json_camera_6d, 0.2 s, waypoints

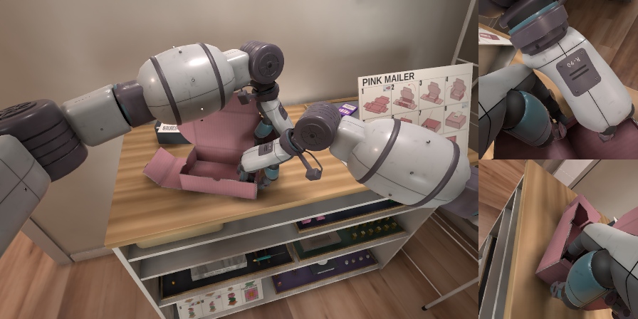R 54 69 661, 4 62 79, -98 -12 14, 4, tips 21 51 151, 29 75 153, 6 75 154. L 64 -20 668, -36 60 71, -90 -42 -10, 0, tips 21 -50 153, 30 -64 154, 6 -63 154. Base. Head 0 41. Camera 512, 0 -76 -65
{"right": {"position": [0.054, 0.069, 0.661], "rotation": [-0.184, 0.778, -0.600, -0.982, -0.122, 0.144], "gripper": 0.004, "thumb": [0.021, 0.051, 0.151], "index": [0.029, 0.075, 0.153], "middle": [0.006, 0.075, 0.154]}, "left": {"position": [0.064, -0.020, 0.668], "rotation": [-0.242, 0.680, -0.692, -0.901, -0.423, -0.101], "gripper": 0.000, "thumb": [0.021, -0.050, 0.153], "index": [0.030, -0.064, 0.154], "middle": [0.006, -0.063, 0.154]}, "base": [0.000, 0.000, 0.000], "head": [0.000, 0.714]}

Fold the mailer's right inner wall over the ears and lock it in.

{"right": {"position": [0.055, 0.068, 0.661], "rotation": [-0.185, 0.779, -0.599, -0.982, -0.122, 0.146], "gripper": 0.000, "thumb": [0.023, 0.073, 0.142], "index": [0.029, 0.061, 0.148], "middle": [0.006, 0.065, 0.150]}, "left": {"position": [0.060, -0.008, 0.680], "rotation": [-0.237, 0.676, -0.698, -0.906, -0.413, -0.093], "gripper": 0.000, "thumb": [0.021, -0.052, 0.152], "index": [0.030, -0.065, 0.155], "middle": [0.006, -0.063, 0.154]}, "base": [0.000, 0.000, 0.000], "head": [0.001, 0.714]}
